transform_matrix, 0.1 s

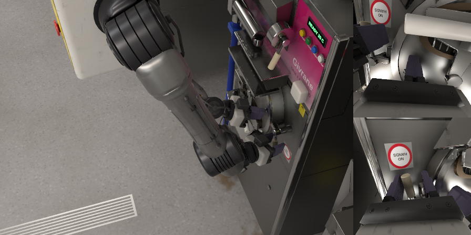R 461 -159 842, 94 17 -29, -21 97 -9, 43. L 453 -58 886, 91 -28 -29, 29 96 0, 0. Base. Camera -104 -841 2049, 20 59 -78, 93 -36 -3
right matrix: -0.270 -0.207 0.940 0.461 -0.143 0.974 0.174 -0.159 -0.952 -0.087 -0.293 0.842; gripper: 0.043
left matrix: -0.276 0.295 0.915 0.453 0.087 0.956 -0.281 -0.058 -0.957 0.002 -0.290 0.886; gripper: 0.000
base: 0.000 0.000 0.000

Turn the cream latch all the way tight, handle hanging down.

right matrix: -0.270 -0.207 0.940 0.452 -0.140 0.975 0.174 -0.160 -0.953 -0.084 -0.292 0.846
left matrix: -0.284 0.295 0.912 0.445 0.084 0.956 -0.282 -0.055 -0.955 -0.004 -0.296 0.889; gripper: 0.040
